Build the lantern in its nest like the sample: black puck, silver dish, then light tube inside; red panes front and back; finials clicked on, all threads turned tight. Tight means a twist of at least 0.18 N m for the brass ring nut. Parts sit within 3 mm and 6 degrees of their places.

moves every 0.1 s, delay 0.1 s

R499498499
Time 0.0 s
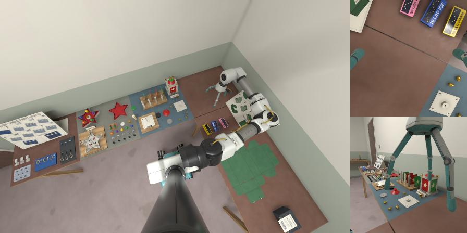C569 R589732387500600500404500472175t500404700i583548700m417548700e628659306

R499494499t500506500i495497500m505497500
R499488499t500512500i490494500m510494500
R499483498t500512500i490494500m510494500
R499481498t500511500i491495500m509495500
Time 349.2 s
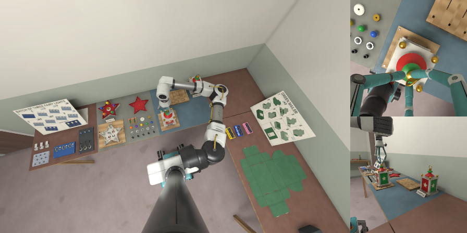C569 R482724350500600500599500516015t500486699i512505699m487509700e570663353

R500499499500514500500i500511501
R500499499500514499500
R500499499500514499500i499511502m503494499
R500500499500513500500i499511502
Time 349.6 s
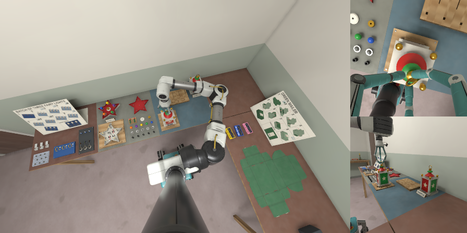C569 R482724350500600500600500501015t500486699i512505699m488508700e570663353

R500500499500511500500m503493499
R500500499500508500500i499512501m503493498
R500500499500506500500
R500500499500505500500
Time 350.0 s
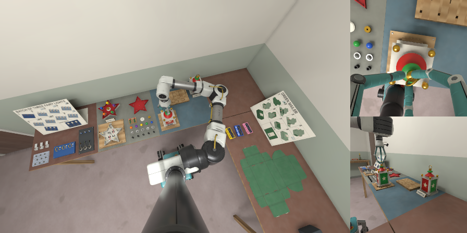C569 R482724351500600500599500489015t500486699i512505699m487508700e570664353

R501500498500505500500i500513501
R501500498500505500500m504492497
R500500498500507500500
R500500499500510500500i500513502
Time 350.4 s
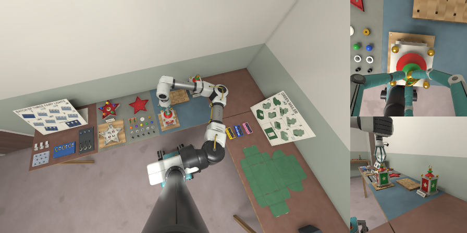C569 R482724351500600500599500483015t500486699i512506699m488508699e570664353

R500500499500512500500i500514502
R501499499500514499500
R501500499500514499500
R500500499500513500500m504492498
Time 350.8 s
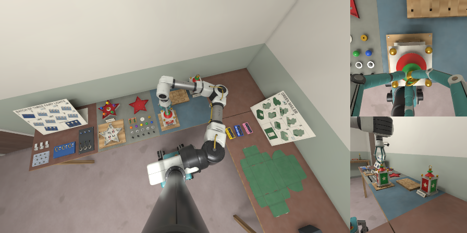C569 R482724351500600500595500470015t500486699i512506699m488508699e570664353

R500500498500511500500i500515502
R500500498500508500500m504491498
R500500498500506500500
R500500498500505500500
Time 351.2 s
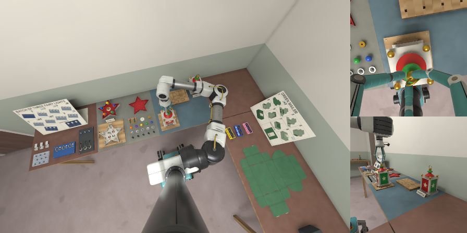C569 R482724351500600500591500459015t500486699i512506699m488508700e570664353

R501500498500505500500
R501500498499505500500i500516501
R501500498499505500500
R500500498500505500500m505490497
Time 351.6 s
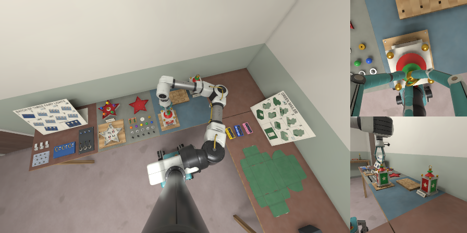C569 R483724351500600500589500454015t500486699i512506699m487508700e570664353

R500500498500505500500i500517502
R500500498500505500500
R500500498500505500500
R500500498500505500500i500518502
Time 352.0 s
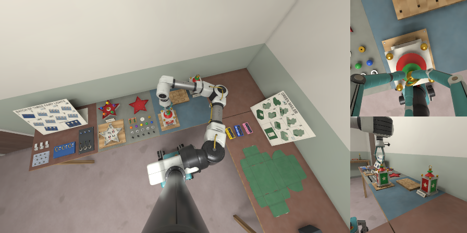C569 R483724351500600500586500449015t500486699i512506699m488508700e570664353

R500500498500507500500
R501500498500510500500m505489497
hold
R501500498500505500500i500519502
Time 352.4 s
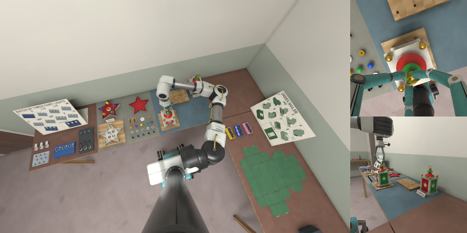C569 R483724351500600500582500442015t500486699i512506699m487508700e570665353

hold
Rm506489497
hold
Ri501520502
R500500497500502500500m506488496
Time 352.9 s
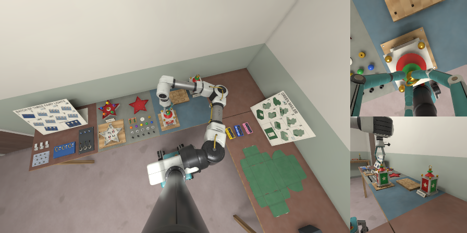C569 R483724352500600500580500440015t500486699i512506699m488508700e570665353

R501500497499505500500
R501500498499507500500
R502500498500509500500e504498499
R501501498500509500500i501521502
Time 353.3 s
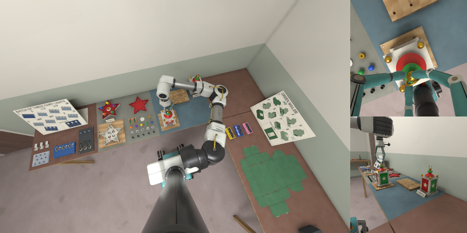C569 R483724351500600500578500437014t500486699i512506699m488508700e570665353

R501501498500510500500
R501501498500510500500
R501501498500510500500i501522502
R501501498500508500500m506487496
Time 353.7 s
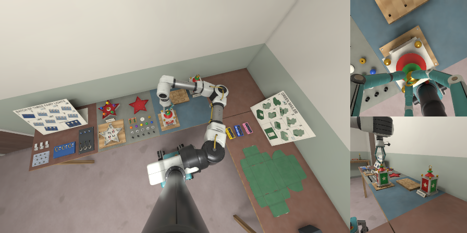C569 R483724352500600500571500429014t500486699i512506699m488508700e571664353

hold
hold
Ri502523502
hold
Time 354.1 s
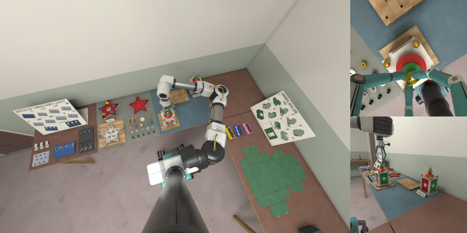C569 R483724352500600500566500425014t500486699i511506699m488508700e571664353

hold
R500501496499493500500
R500501496499485500500i503524502m506486496
R500501496500479500500
R500501496500477500500
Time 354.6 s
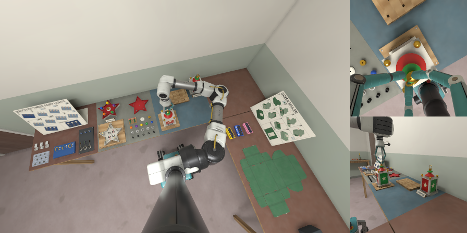C569 R483724352500600500571500430014t500486699i511507699m488507700e571664353

R500501496500476500500m506488496
R500501496500476500500
R500501496500476500500i504519502
R500501496500477500500m504491496
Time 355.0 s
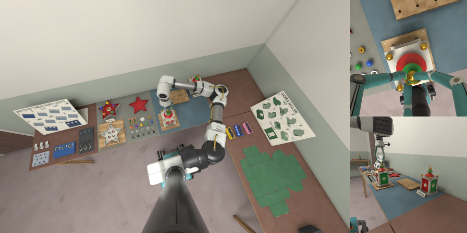C569 R483724351500600500587500451014t500486699i511511699m489504699e571664353

R500501496499478500500i503515502m505494497
R500502496499481500500i501512502m499506502
R500501497499487500500i500511502m496510504
R501501497500493500500i500509501m495509503
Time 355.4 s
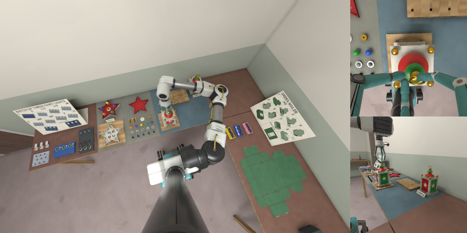C569 R483724351500600500597500475016t500486699i513518700m493497696e570664353

Ri499507501m497506502
Ri501502501
Ri501500501
Ri500503501
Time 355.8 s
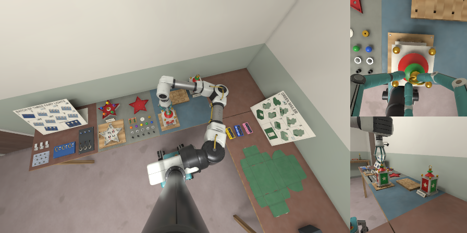C569 R483724351500600500598500481019t500486699i511517700m488507700e571663353

R499499499500500500500i501502501
Ri501501501
hold
Ri501499500
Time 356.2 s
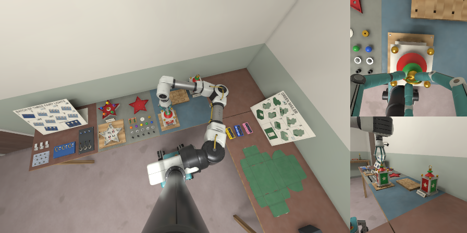C569 R483724351500600500598500480017t500486699i512513701m488507700e570664353

Ri501498499
Rt500494500i506500499m495503500
Rt500489500i510503499m490505500
Rt500489500i509502499m490505500
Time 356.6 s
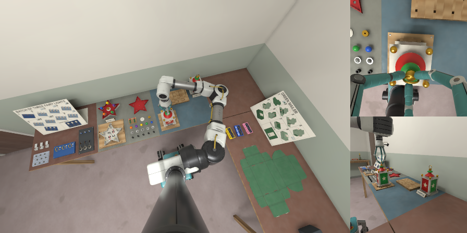C569 R482724351500600500598500481019t500485699i514511700m487508700e570664353

hold
hold
hold
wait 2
R500494498
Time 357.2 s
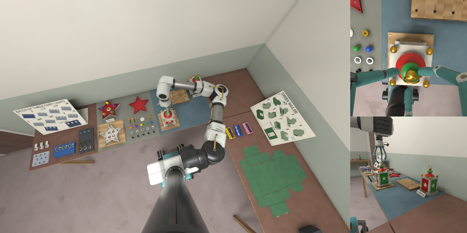C569 R482724351500600500598500481040t500474699i523513699m477513700e570664353

R501486498
R502474498
R502463498e503480501
R502455498e503467501
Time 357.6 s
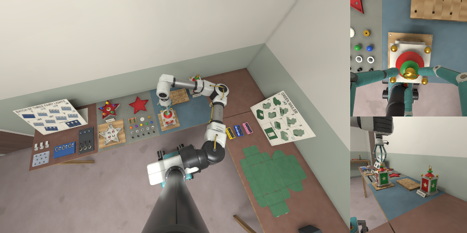C569 R483719350500600500598500481040t500474699i523513699m477513700e570662353

R502453498e505460500
R502457498e505459499
R501465498
R501476499
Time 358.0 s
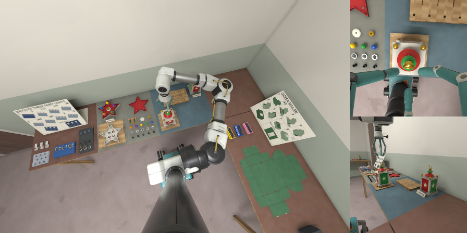C569 R484704350500600500598500481040t500474699i523513699m477513700e570650354

Re502490499
hold
hold
hold
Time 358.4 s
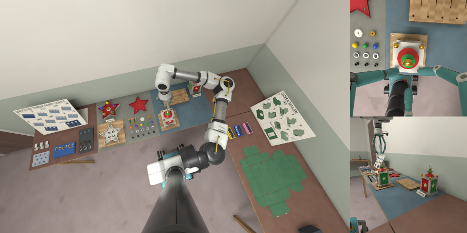C569 R484700350500600500598500481040t500474699i523513699m477513700e571645353

hold
hold
hold
hold
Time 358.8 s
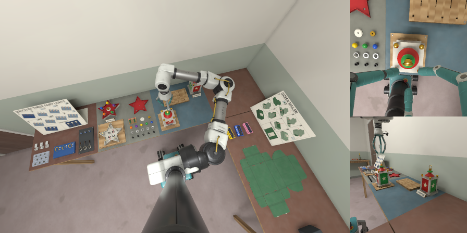C569 R484700350500600500598500481040t500474699i523513699m477513700e571645353

hold
hold
hold
hold
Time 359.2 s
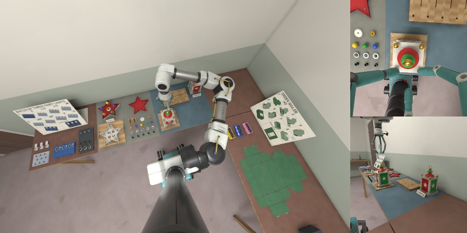C569 R484700350500600500598500481040t500474699i523513699m477513700e571645353

done
